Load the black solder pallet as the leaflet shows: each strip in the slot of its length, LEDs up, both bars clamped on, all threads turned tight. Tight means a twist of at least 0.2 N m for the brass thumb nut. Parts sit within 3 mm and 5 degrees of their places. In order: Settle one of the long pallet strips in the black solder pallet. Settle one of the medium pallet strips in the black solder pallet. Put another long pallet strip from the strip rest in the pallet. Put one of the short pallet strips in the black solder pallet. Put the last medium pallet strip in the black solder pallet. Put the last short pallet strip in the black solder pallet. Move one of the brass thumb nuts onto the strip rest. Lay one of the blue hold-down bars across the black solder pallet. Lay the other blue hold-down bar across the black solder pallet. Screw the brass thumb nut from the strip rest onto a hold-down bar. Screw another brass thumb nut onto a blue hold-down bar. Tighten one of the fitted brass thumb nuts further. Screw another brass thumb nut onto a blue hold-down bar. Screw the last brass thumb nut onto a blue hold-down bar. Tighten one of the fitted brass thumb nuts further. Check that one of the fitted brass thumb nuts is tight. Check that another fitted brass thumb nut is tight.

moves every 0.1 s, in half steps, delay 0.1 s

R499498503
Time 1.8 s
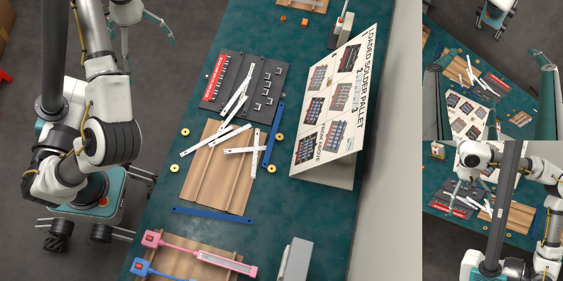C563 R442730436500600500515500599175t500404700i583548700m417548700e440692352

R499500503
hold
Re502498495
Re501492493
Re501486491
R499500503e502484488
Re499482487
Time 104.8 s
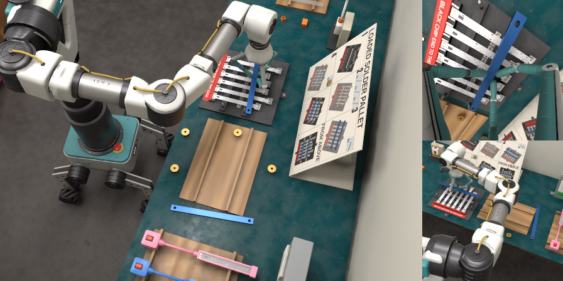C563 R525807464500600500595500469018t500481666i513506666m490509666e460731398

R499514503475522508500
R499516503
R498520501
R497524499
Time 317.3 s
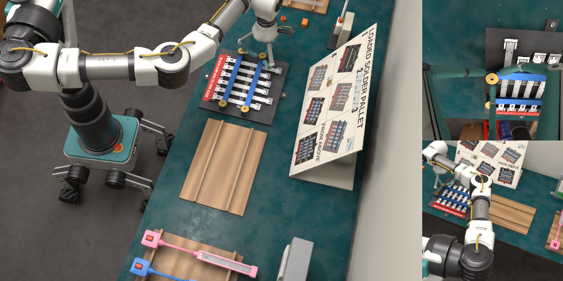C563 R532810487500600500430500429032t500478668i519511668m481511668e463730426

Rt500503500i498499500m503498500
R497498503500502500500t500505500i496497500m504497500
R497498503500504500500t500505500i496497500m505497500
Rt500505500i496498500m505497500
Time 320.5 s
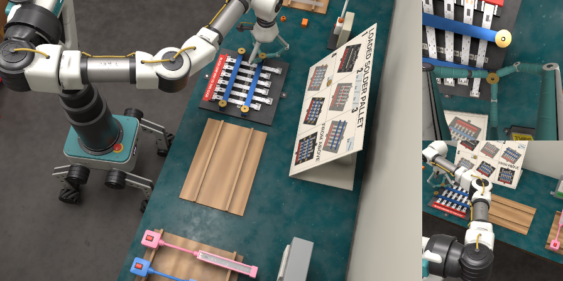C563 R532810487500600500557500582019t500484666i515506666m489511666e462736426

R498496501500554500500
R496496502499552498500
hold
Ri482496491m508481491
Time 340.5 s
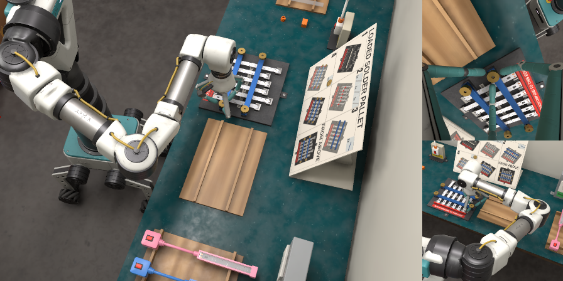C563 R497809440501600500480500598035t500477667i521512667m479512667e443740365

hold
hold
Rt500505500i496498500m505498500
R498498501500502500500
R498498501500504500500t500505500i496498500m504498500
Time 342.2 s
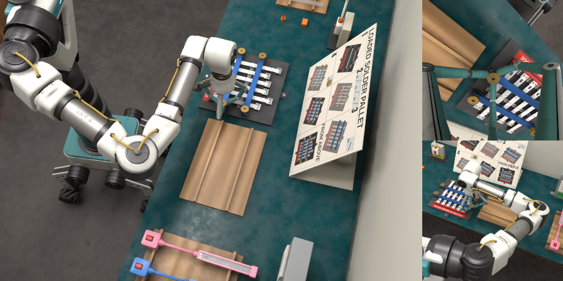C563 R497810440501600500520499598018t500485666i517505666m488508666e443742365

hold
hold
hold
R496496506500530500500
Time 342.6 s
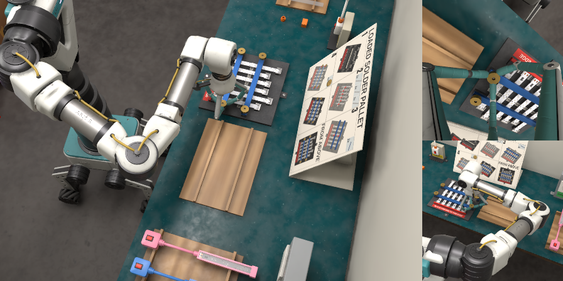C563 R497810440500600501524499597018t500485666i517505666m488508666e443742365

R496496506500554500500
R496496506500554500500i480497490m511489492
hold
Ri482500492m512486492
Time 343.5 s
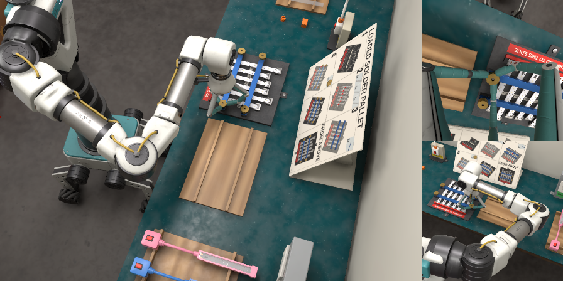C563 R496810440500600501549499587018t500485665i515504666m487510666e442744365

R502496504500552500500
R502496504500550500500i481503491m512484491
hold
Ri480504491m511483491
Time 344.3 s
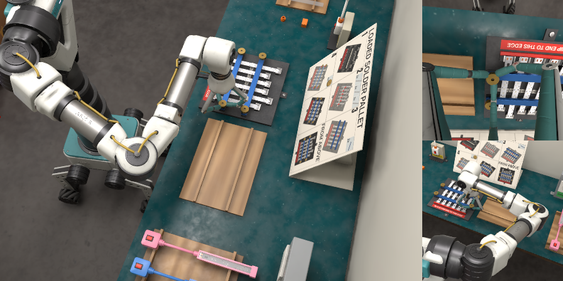C563 R496810440501600500569499572018t500485665i514504666m487510666e442745366

R503496501500532500500t500511494i480505491m510481490
R503496501500554500500
R503496501500552500500
hold
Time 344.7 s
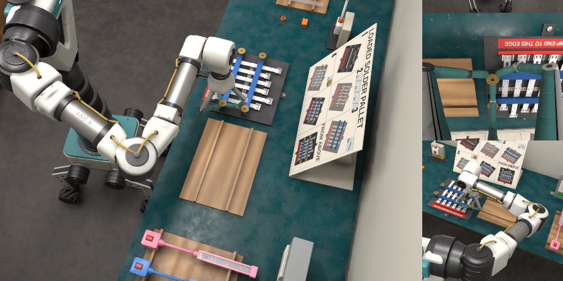C563 R496810440501600501577499563018t500485665i514506666m485509666e442746366

hold
hold
hold
Ri486497493m512483490
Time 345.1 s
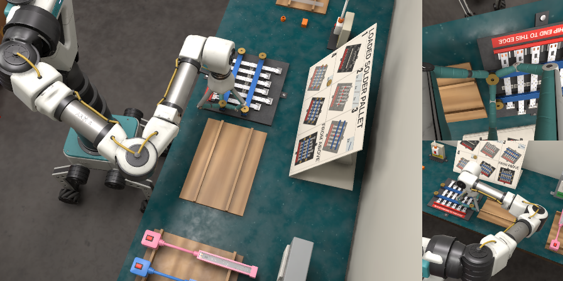C563 R497810440501600500585499552019t500485666i510511665m486508666e442747366

Ri494490495
Rt500513493i497489496m510484491
hold
R494494502i498489496
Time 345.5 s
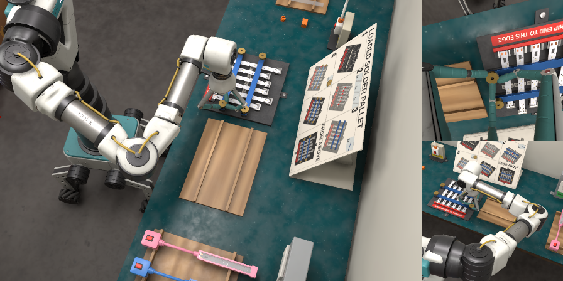C563 R497810440500600500586499551018t500483666i503515664m487507666e442747366

hold
Rt500514493i499487496m510485491
hold
Ri500486495m510486491
hold
Ri500485495
Rt500507496i499495498m505493496
Rt500501500i499500500m500500501
Rt500499500i501500500m499500500
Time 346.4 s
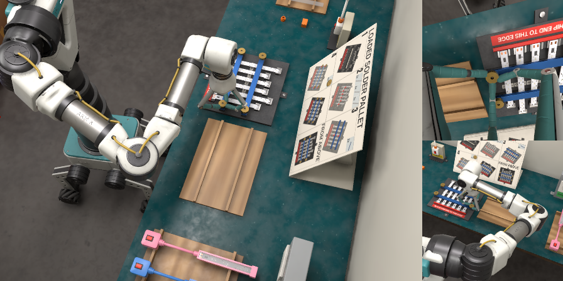C563 R497810440500600500586500551018t500483666i505514665m488507666e442746366

Rt500498500i502500500m499500499
Rt500498500i503500500m499499499
Rt500497499i503500499m498500499
Rt500495500i511501500m494502500
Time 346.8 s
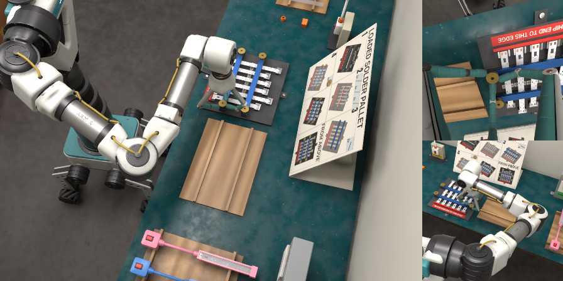C563 R497810440500600500586499551024t500480667i506516666m485509667e442746366

Rt500497501i515498501m493503500
Ri513497502m495503501
Ri504497502m499501501
Ri500498501
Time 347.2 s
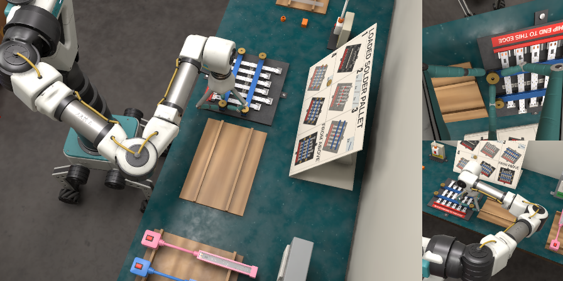C563 R497810440501600500586499551037t500477667i522514667m478512667e442746366

R499496503
R499486503
R499468503
R505458522500488500500e516474513
R515458557498464501500
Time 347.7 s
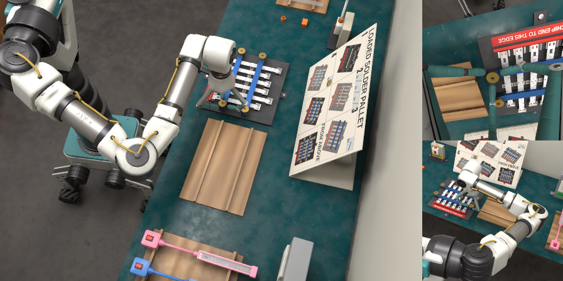C563 R497808440501600500586499551035t500477667i521512668m479512668e442746366

R528470597498436501500
R539482629498414501500
R546490650498400501500
R548494660500394500500
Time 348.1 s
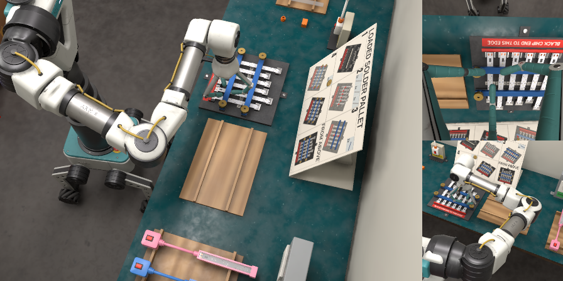C563 R500803452500600500569500573035t500477667i521512668m479512668e450742376

R548496660500394500500
R547498658500394500500e544474651
R543506643499404498500e534474642
R535520620501420497500
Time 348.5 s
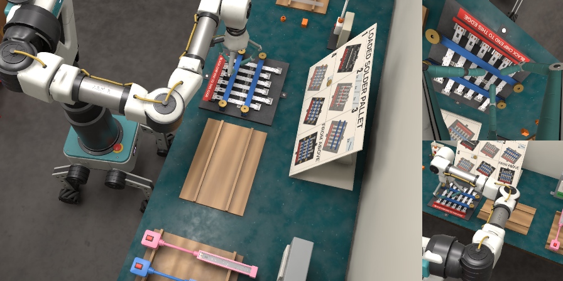C563 R508803477499600500518501598035t500477667i521512668m479512668e459738400

R525530585501442497500
R514536548
R505532522
hold
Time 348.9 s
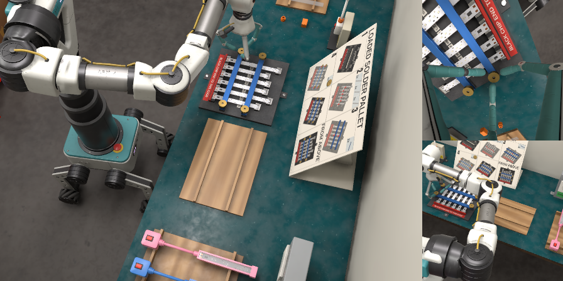C563 R513807492499600499481500598035t500477667i521512668m479512668e462737417

hold
R499500503500498500500
hold
hold
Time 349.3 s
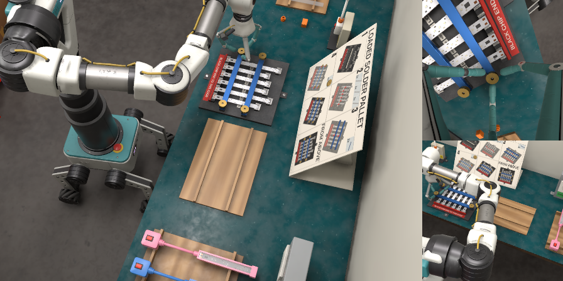C563 R514810493500600500479500598035t500477667i521512668m479512668e462738417

R498498501
Rt500505500i496497500m504498500
R498498501500502500500
R498498501500504500500t500505500i496497500m504498500
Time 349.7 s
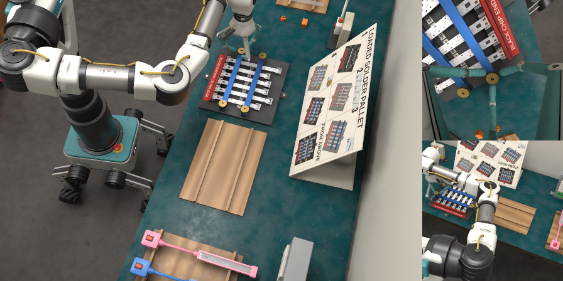C563 R514810493499600500478500598030t500480667i519511668m481511668e462738417

Rt500505500i496498500m504498500
R497498503500504500500t500501500i496498500m504497500
R497498503499504498500t500499500i496498500m500499500
R497498503499506498500t500504498i497498498m504498498
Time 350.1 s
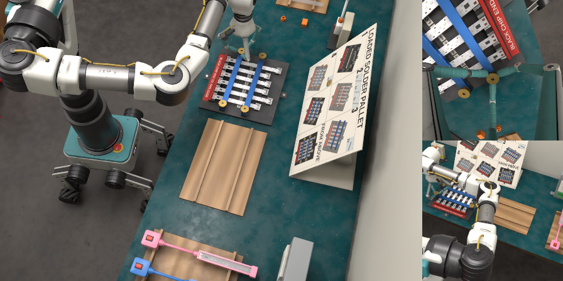C563 R514810493499600500480500598022t500482668i515508668m484509668e462738417

R499498503500508500500t500511494i491495494m510495494
R499498503500520500500t500512493i489494492m513493492
R499498503500538500500t500510494i489494493m512493493
R497496503500554500500t500510495i488495494m512492493
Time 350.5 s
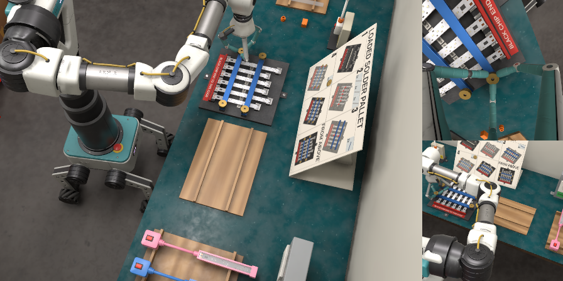C563 R514810493500600500487500599019t500485666i514507666m486509667e462739417

R497496503500564500500t500511494i486495493m513491492
R497496503500556500500t500513493i484495492m514489491
R497496503497538499500i483496491m514487490
Rm513485490
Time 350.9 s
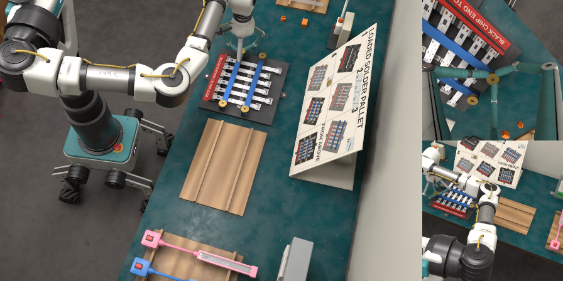C563 R514810493500600500518500598018t500486666i515504666m488512666e461740417

Ri482498491
R499496503
Ri482500492m512483491
R499496503500500500500
R499496503500512500500
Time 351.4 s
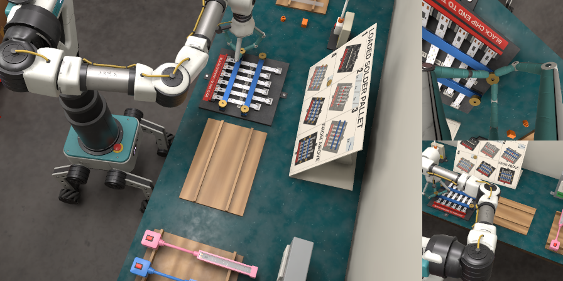C563 R514810493500600499523501597018t500485666i514503666m488512666e461741418

R499496503500536500500i481501491m511482490e501498502
R499496503500556500500
R499496503500570500500
R499496503500562500500i481503492m510480490
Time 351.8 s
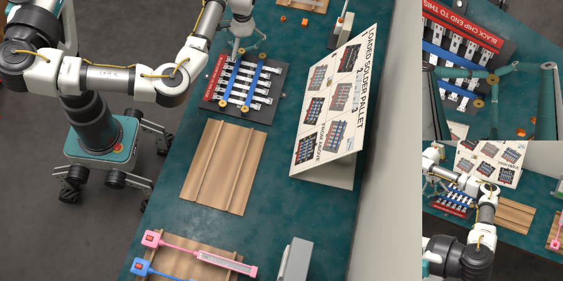C563 R513810493500600500540500591018t500485666i514502666m488513666e461741418

R503496501500544500500i482505492m509478490
hold
Ri487501493m509477490
hold
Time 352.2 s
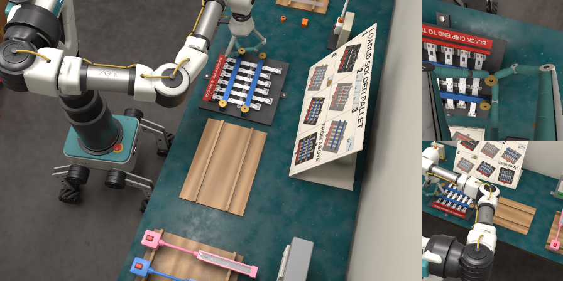C563 R513810494500600500560500580016t500485666i509505666m488513666e461742418

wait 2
Rt500507497i493501497m507491496
Rt500501500i499500500m501500500
Rt500499500i501500500m499500500
Rt500499499i501501499m498499500
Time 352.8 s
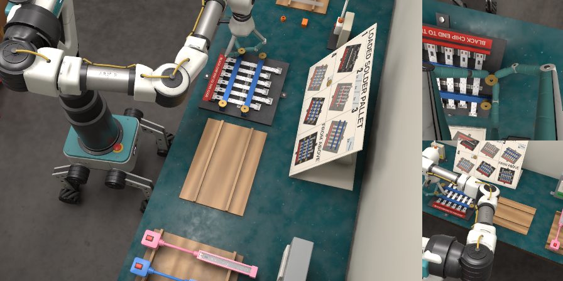C563 R513810494500600500561500579019t500484667i511505667m489515667e461742418

Rt500498499m497499500
Rt500498499i501502499m497500499
Rt500493500i508506500m492501500
Rt500494501i509507500m492500500
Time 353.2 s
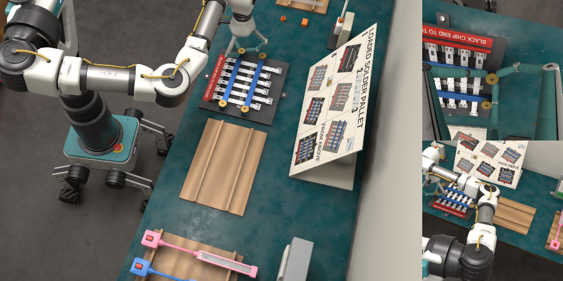C563 R514810493500600500561500579025t500481666i515507666m485515667e461742418

Rt500497501i507505501m496498501
Ri501501501
hold
Rm500499500
hold
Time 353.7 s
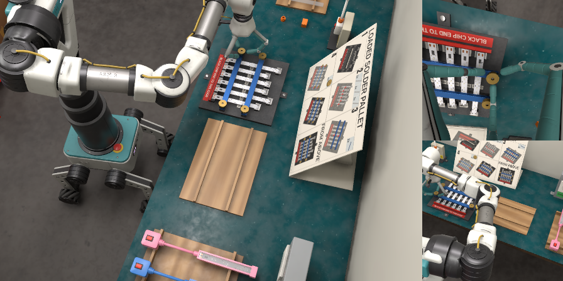C563 R514810493499600500561500579036t500476667i521512667m479513668e461742418

R499498503
R499498503499500498500
hold
R499496503
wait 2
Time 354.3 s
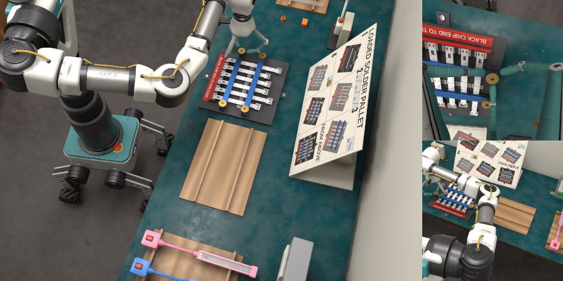C563 R514810493500600500561500579036t500476667i521512667m479513668e461742418

hold
hold
hold
R498500501
R498502501
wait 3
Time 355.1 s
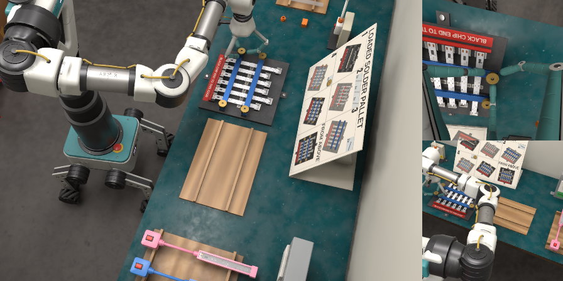C563 R514810493500600500561500579036t500476667i521512667m479513668e461742418

R499498503
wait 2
R499498503500496500500t500501500i499499499m501499499
R498498501500492500500t500506498i493496497m507495497
R498498501500490500500t500501500i498499500m502499500
R498498501500492500500t500506498i493496498m507496498
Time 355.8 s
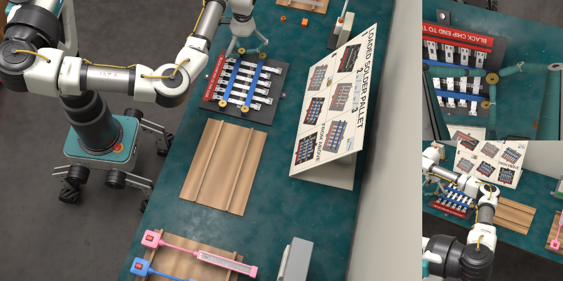C563 R514810493500600500559500581027t500480666i517510665m483510666e461742418

Rt500498502i502501502m498501502
hold
Ri504502502m496502502
Rm498501500
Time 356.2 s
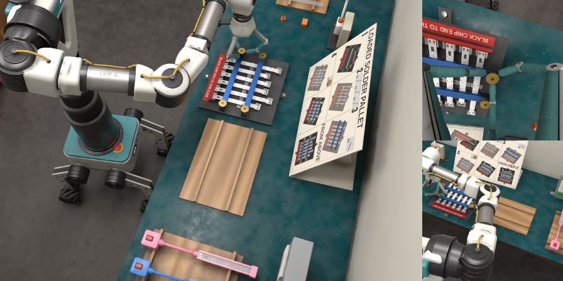C563 R514810493500600500557500582030t500478668i518510667m482510668e461742418

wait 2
Rt500505500i495498500m504498500
R498498501500502500500
R498498501500504500500t500506500i495497500m504498500
Rt500500499i499499500m504497500
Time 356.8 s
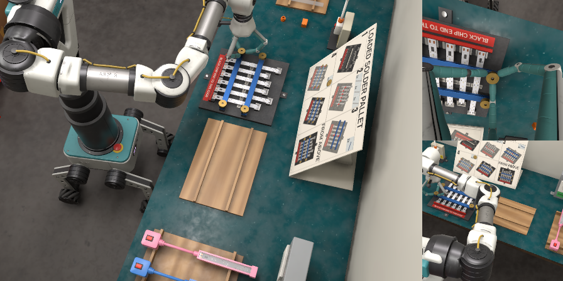C563 R514810493500600500557500582023t500482668i515509668m484509667e461742418

R499498503500504500500t500501499m500499500
R499500503500504500500t500507496i493496495m506496496
R498500501500508500500t500512494i487493492m511494493
R498498501500512500500i487493493m512494493
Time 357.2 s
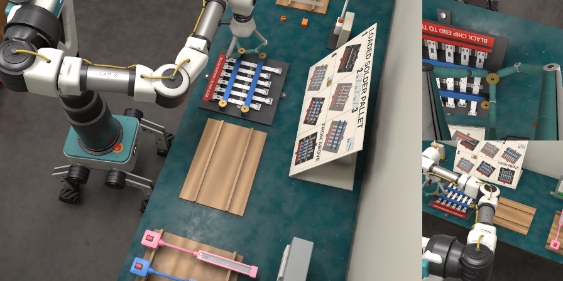C563 R514810493500600500559500581020t500484667i514508667m486508667e461742418

R499496503500528500500
R499496503500546500500t500511494i487493493m512492493
R499496503500560500500t500510495i487494494m510492494
R499496503500564500500m510491494e499504507
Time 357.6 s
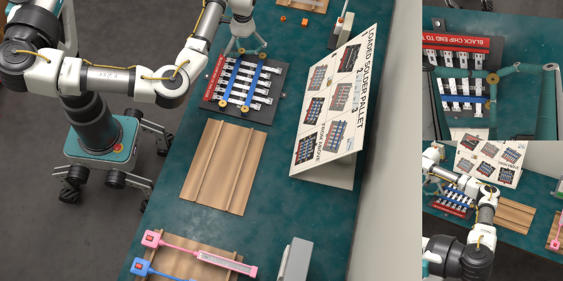C563 R514810493500600500572500570019t500485666i515506667m487510666e461743418

R499496503500548500500t500511494i484496492m512489492
Rt500512493i482496491m513487491
Rt500513492i481497490m513486490
Ri480498490m512485490
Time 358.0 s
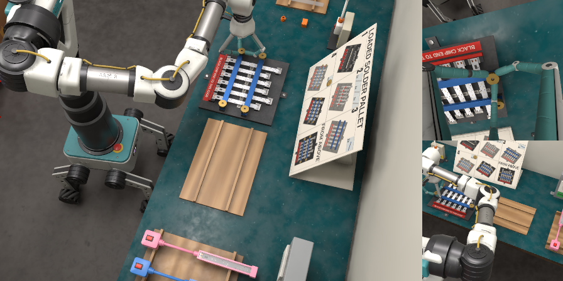C563 R514810493500600500586500550019t500485666i515503667m488511666e460744418

Rt500513493i480499491
hold
R501496502498506501500i480500490m512483490
R501496502498530501500
R501496502500554500500
R500498500500552500500i479501490m511482490
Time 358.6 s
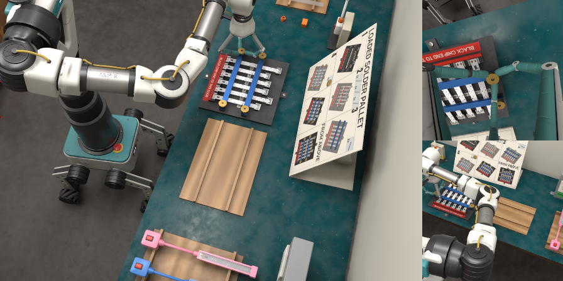C563 R514810493500600500589500546019t500485666i515504667m488511666e460744419

Ri483495491m509482491
R496498502
hold
Rm507480490
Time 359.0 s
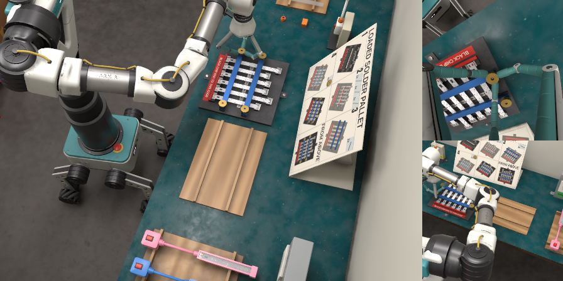C563 R514810493500600500596500527019t500483667i512508666m490512666e460745419

hold
R498498494499506498500i487496493m509479489
R498498494499530498500
R498498494500554500500
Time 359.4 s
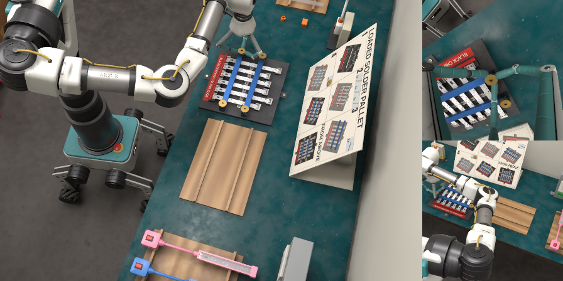C563 R514810494500600500597500525017t500484667i510507666m488512666e460745420

R498498494500552500500
Rt500515491i487499493m509478489
hold
hold
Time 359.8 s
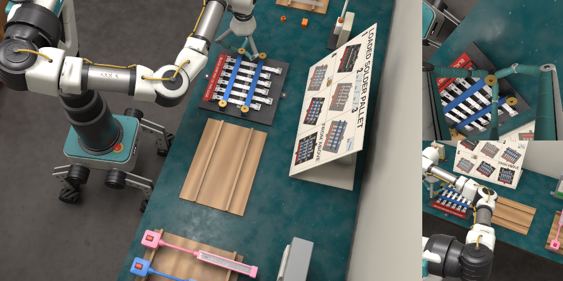C563 R514810494500600500600500502017t500484667i510505665m489513666e460747420

hold
Rt500514492i487501494
Rt500511494i491499496m509486492
Rt500504498i496500499m502494498
R497496493t500499500i500501500m499500500
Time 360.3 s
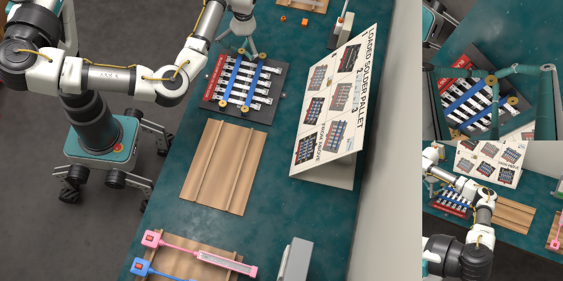C563 R514810494500600499600500500017t500484666i511505666m491514666e460747420

Rt500498500i500501500
Rt500498500i500501499m497499500
Rt500498500i500502499m497499500
R497498497t500495500i504505499m494501500
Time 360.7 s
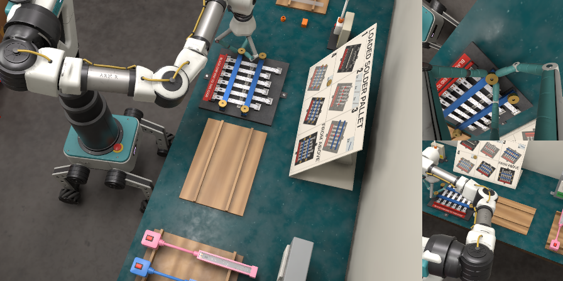C563 R514810494500600500600500499023t500481667i515506666m488515666e459747420

Rt500490500i511509500m488502501
Ri512509501m490501501
Rt500496501i507504501m494499501
Ri501500501
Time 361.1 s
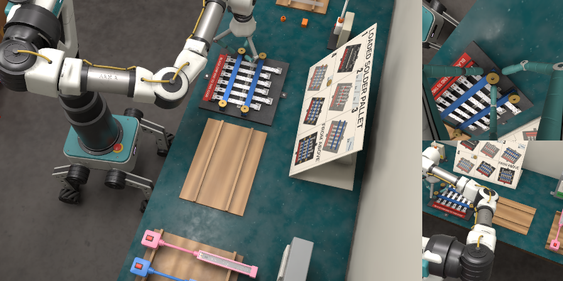C563 R514810493500600500600500499045t500471667i526515667m477516667e459747420

Rm499499500
R499494503
R497476503i499500500
R493450503e507474497
R482416508e512456493
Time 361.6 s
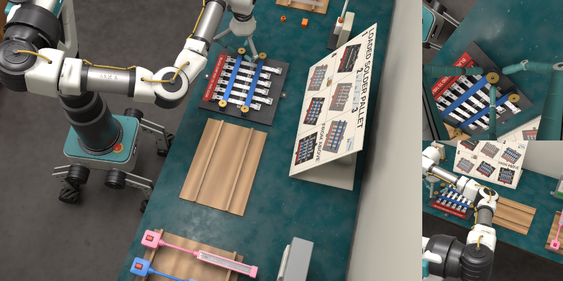C563 R514808493500600500600500499045t500471668i525514667m475514667e460747420

R468386511e517420484
R459368515e520388481
R452366516e516376480
R456388514e511386485
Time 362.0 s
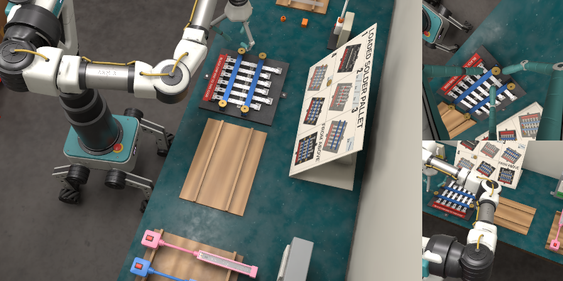C563 R510791495501600500600499499045t500471668i525515667m475514667e462736417

R466414512e504420494
R479448507e501452497
hold
R494488502
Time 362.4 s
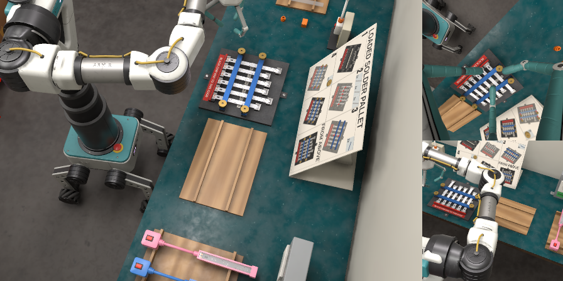C563 R505779496500600500600500499045t500471668i525515667m475514667e463721415

hold
hold
hold
hold
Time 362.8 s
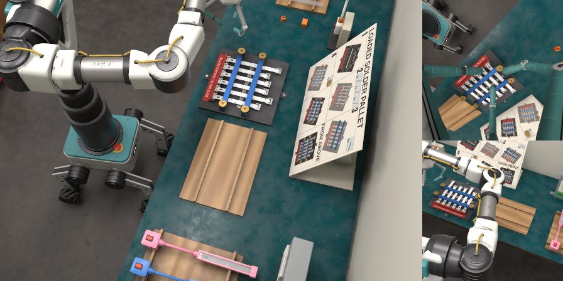C563 R504778496500600500600500499045t500471668i525515667m475514667e463720415

hold
hold
hold
hold
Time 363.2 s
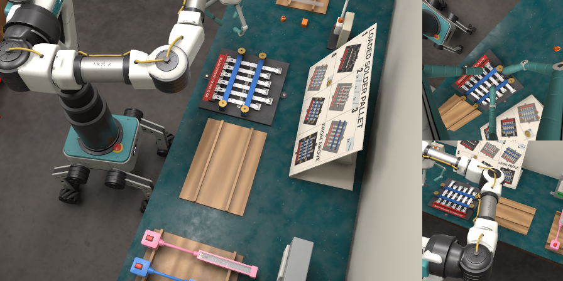C563 R504778496500600500600500499045t500471668i525515667m475514667e463720415

done
